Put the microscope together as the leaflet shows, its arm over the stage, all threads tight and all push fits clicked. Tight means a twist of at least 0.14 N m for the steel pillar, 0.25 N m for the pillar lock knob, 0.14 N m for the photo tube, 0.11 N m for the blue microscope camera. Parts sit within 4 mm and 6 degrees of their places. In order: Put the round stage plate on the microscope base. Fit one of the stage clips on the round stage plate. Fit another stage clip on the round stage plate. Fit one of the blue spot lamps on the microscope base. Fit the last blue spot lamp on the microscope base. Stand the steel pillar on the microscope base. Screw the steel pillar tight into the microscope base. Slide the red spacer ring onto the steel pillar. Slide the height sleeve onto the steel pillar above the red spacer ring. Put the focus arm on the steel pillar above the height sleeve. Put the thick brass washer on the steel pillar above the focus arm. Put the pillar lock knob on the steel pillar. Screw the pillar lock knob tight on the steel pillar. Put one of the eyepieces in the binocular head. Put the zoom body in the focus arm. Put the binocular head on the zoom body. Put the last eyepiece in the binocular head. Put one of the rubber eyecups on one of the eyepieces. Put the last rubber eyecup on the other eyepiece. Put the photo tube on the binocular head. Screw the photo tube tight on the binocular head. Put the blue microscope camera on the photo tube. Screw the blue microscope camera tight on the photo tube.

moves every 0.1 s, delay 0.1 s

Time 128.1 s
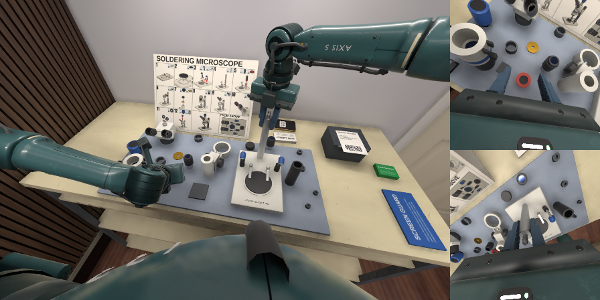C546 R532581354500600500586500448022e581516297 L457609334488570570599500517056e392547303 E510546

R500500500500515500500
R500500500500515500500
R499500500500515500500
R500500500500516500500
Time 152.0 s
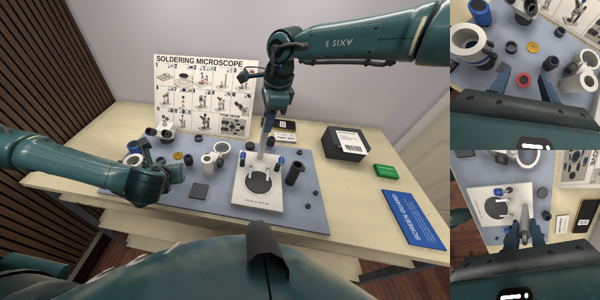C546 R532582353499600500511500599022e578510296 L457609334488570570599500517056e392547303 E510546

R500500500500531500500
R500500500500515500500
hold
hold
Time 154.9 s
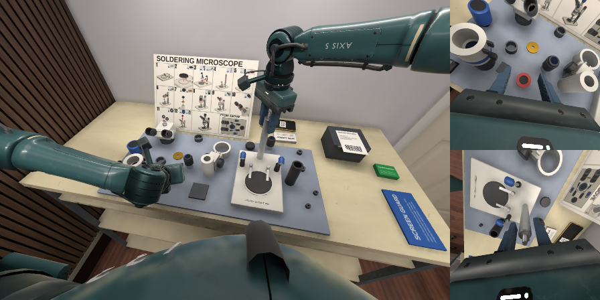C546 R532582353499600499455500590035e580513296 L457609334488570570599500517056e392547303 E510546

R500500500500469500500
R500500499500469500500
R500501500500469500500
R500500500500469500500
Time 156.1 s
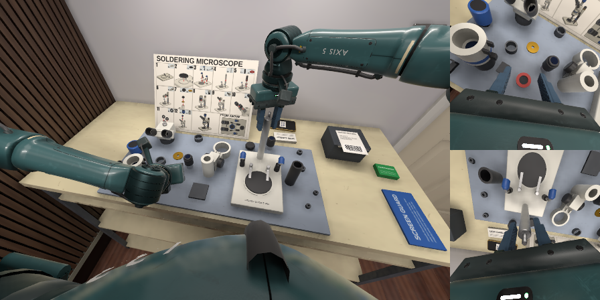C546 R532582353500600499404500471035e581519298 L457609334488570570599500517056e392547303 E510546

R501500500500470500500
R501500500500469500500
R500500500500469500500
R500501500500469500500
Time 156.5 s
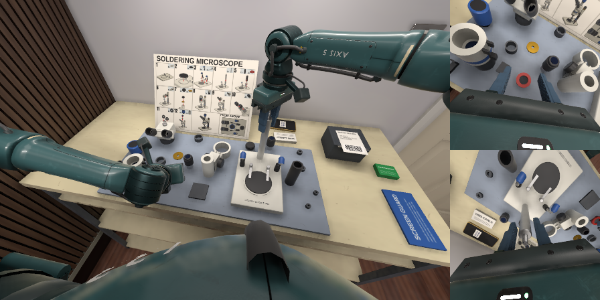C546 R532582353500600499427499431035e582521298 L457609334488570570599500517056e392547303 E510546

R500500500500476500500
R500500500500489500500
hold
hold
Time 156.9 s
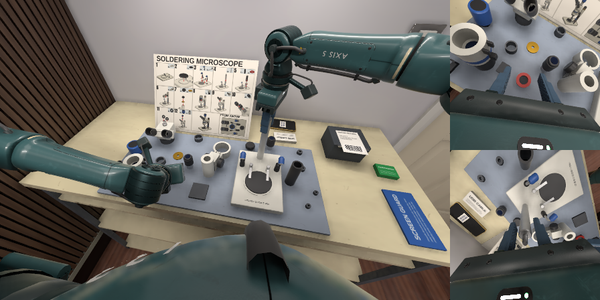C546 R532582353501600499449500414035e582522298 L457609334488570570599500517056e392547303 E510546

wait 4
R500500500500500500493
hold
R500500500500500500493
R500500500500500500493
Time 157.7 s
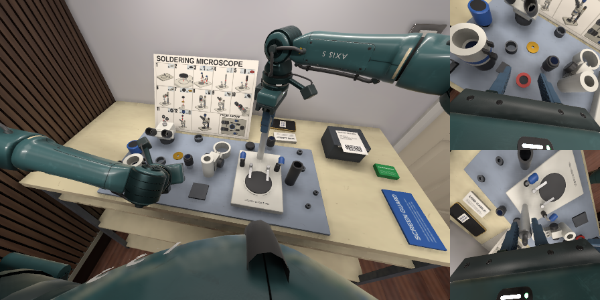C546 R532582353501600499448500414028e582522298 L457609334488570570599500517056e392547303 E510546

R500500500500500500493
hold
R500500500500500500493
hold
R500500500500500500504
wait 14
R500500500500508500500
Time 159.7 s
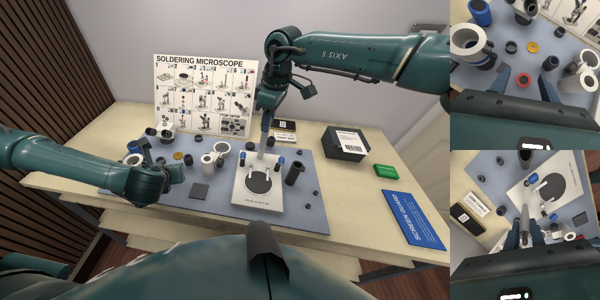C546 R532582353501600499448500414022e582522298 L457609334488570570599500517056e392547303 E510546

R500500500500522500500
R500500500500532500500
R500500500500536500500
R500500500500536500500
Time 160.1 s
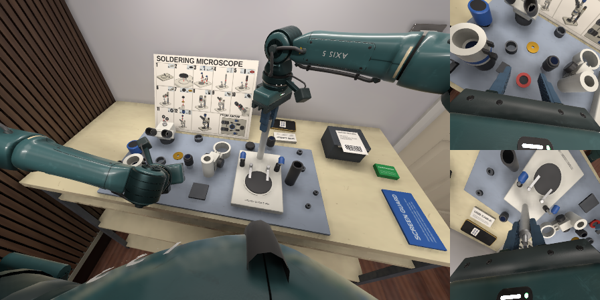C546 R532582353501600499422500437022e582522298 L457609334488570570599500517056e392547303 E510546

R500500500500536500500
R500500500500536500500
R500500500500536500500
R500500500500536500500
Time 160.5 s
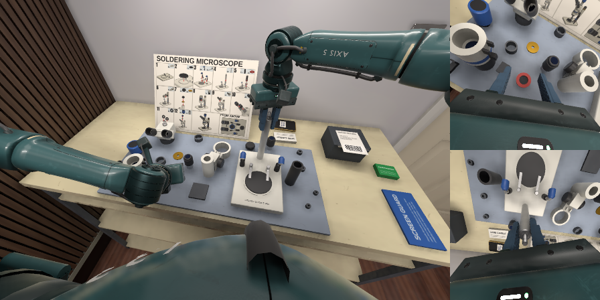C546 R532582353500600499401500486022e582520298 L457609334488570570599500517056e392547303 E510546

R500500500500528500500
R500500500500514500500
hold
hold
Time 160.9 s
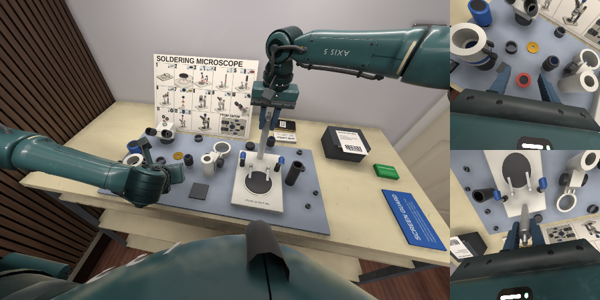C546 R532582353500600499402500519022e582519298 L457609334488570570599500517056e392547303 E510546

R500500500500500500514e502506501
R500500500500500500513
hold
hold
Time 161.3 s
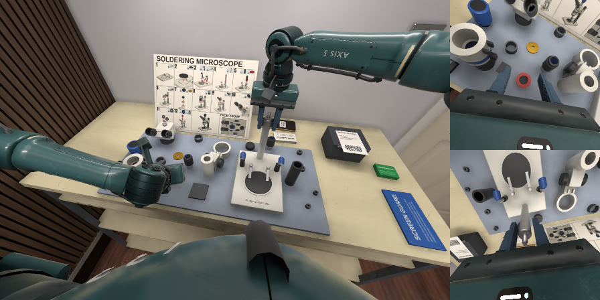C546 R532582353500600499402500519034e582521298 L457609334488570570599500517056e392547303 E510546

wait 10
R500500500500500500493
hold
R500500500500500500493
R500500500500500500493
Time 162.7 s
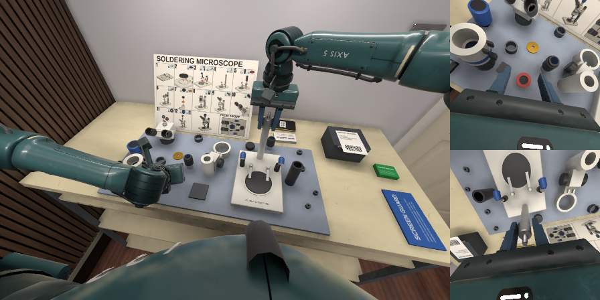C546 R532582353500600499402500519027e582521298 L457609334488570570599500517056e392547303 E510546

hold
R500500500500500500493
hold
hold
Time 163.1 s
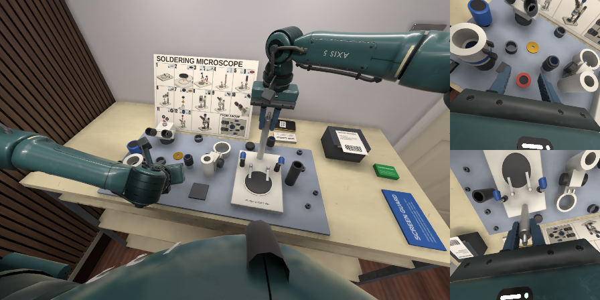C546 R532582353500600499402500519022e582521298 L457609334488570570599500517056e392547303 E510546

R500500500500500500504
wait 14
R500500500500503500500
R500500500500509500500
R500500500500514500500
R500500500500516500500
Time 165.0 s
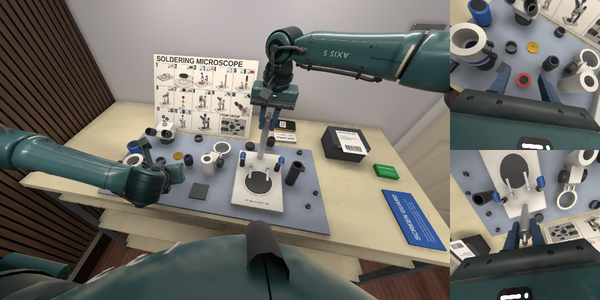C546 R532582353500600499404500528022e582521298 L457609334488570570599500517056e392547303 E510546

R500500500500516500500
R500500500500515500500
R500500500500515499500
R500500500500515499500
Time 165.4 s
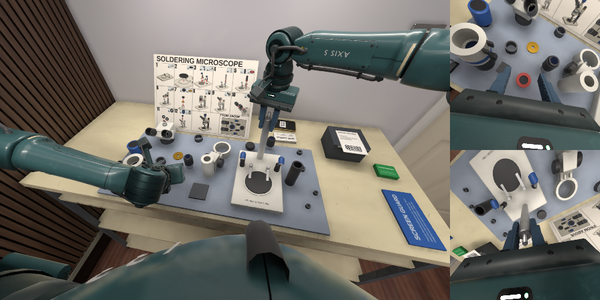C546 R532582353499600499413500550022e582520298 L457609334488570570599500517056e392547303 E510546

R500500500500515500500
R500500500500515500500
R500500500500516499500
R500500500500516499500
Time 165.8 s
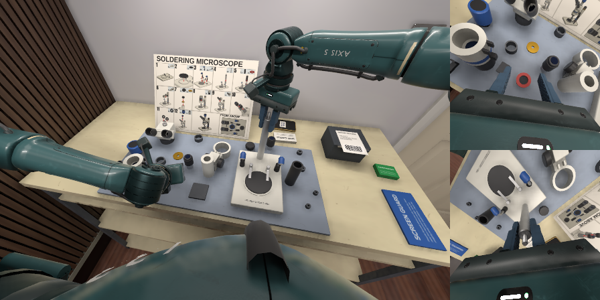C546 R532582353499600499427500568022e582520298 L457609334488570570599500517056e392547303 E510546

R500500500500515499500
R500500500499515499500
R500500500499515500500
R500500500499515499500
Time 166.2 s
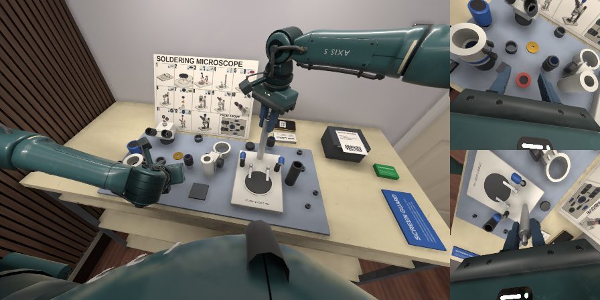C546 R532582353499600499445500583022e582519298 L457609334488570570599500517056e392547303 E510546

R500500500500515499500
R500500500500515499500
R500500500499512499500
R500500500499506500500
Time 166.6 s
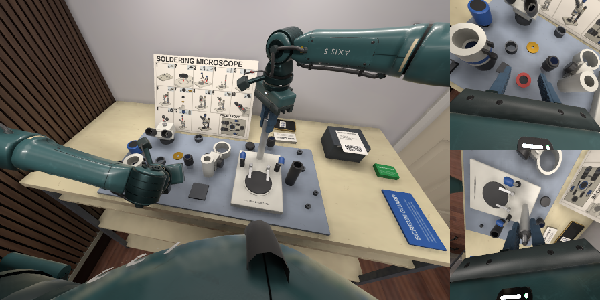C546 R532582353500600499465500593022e581518298 L457609334488570570599500517056e392547303 E510546

hold
hold
R500500499499507499500
R500500499499519499500
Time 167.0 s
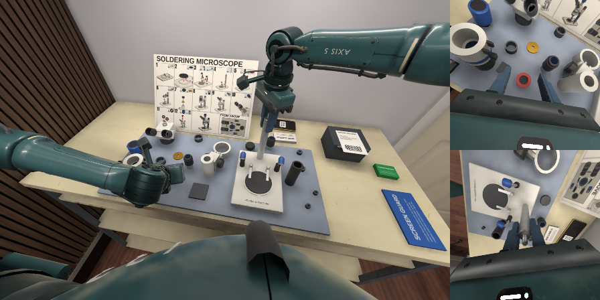C546 R532582353499600499469500595021e581518298 L457609334488570570599500517056e392547303 E510546

R500500500499528499500
R500500500499530499500
R500500500499531499500
R500500499499531499500
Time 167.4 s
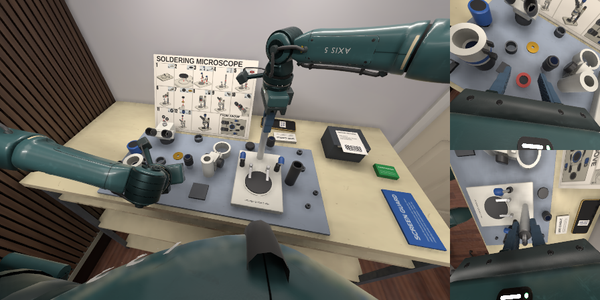C546 R532582353499600500509500600022e581517297 L457609334488570570599500517056e392547303 E510546

R500500499499524499500
R500500500499511500500
R500500500499503500500
hold
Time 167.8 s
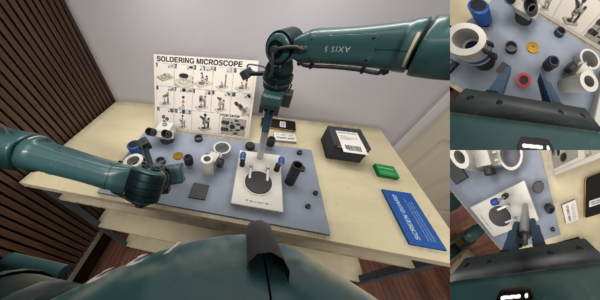C546 R532582353500600500536500593022e580516297 L457609334488570570599500517056e392547303 E510546

hold
R500500500500500500515
R500500500500500500513
hold
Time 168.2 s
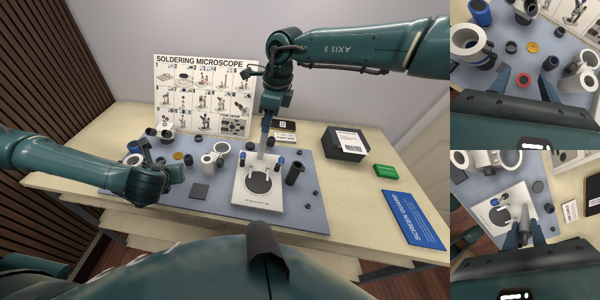C546 R532582353500600500536500593028e581516297 L457609334488570570599500517056e392547303 E510546

hold
hold
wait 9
R500500500500493500500
R500500500500481500500
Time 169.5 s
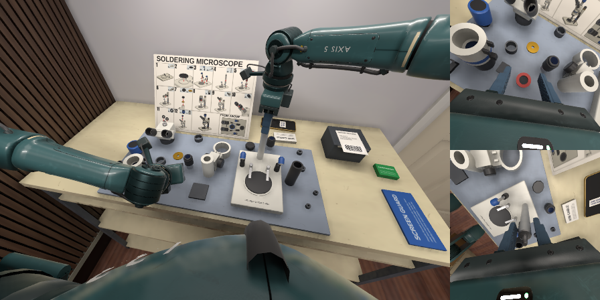C546 R532582353500600500536500593034e580516297 L457609334488570570599500517056e392547303 E510546

R500500500500472500500
R500500500500469501500
R500500500500469501500
R501500500500469500500
